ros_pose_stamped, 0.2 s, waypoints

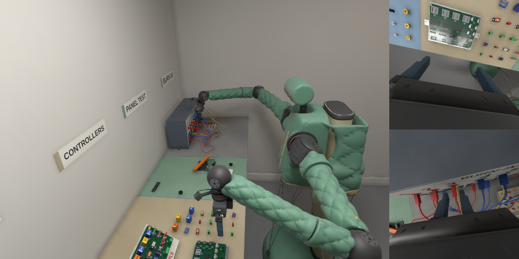R 830 -510 222, 46 0 -89, 0 -100 0, 26. L 456 699 255, 0 0 -100, 0 -100 0, 110. Base. Camera 336 1439 987, 23 -89 -40, -97 -21 -10
right_pose: {position: {x: 0.8295, y: -0.5102, z: 0.2223}, orientation: {x: 0.971, y: -0.001, z: 0.239, w: 0.001}}
right_gripper: {position: 0.0257}
left_pose: {position: {x: 0.4561, y: 0.6991, z: 0.2553}, orientation: {x: -1.000, y: -0.001, z: 0.001, w: 0.000}}
left_gripper: {position: 0.1100}
base: {forward: 0.0000, left: 0.0000, turn_left: 0.000}

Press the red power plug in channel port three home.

right_pose: {position: {x: 0.8349, y: -0.5102, z: 0.2126}, orientation: {x: 0.971, y: 0.000, z: 0.239, w: 0.002}}
left_pose: {position: {x: 0.4565, y: 0.6996, z: 0.2548}, orientation: {x: -1.000, y: 0.000, z: 0.000, w: 0.001}}
base: {forward: 0.0002, left: -0.0001, turn_left: 0.001}
